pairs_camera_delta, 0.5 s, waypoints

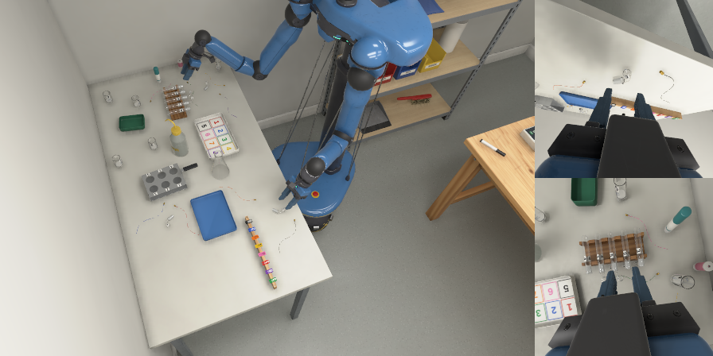R -402 -506 2017, -49 58 65, -36 -81 46, 30. L 78 103 1758, -52 67 53, 52 74 -43, 42. Base. Camera 1616, 3 -53 -85

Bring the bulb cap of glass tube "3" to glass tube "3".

R: position x=+0 y=+0 z=+0 | L: position x=-11 y=+32 z=+39 rotation rx=-0.3 ry=-0.3 rz=+0.2 | base forward=+0 left=+0 turn_left=+0.0
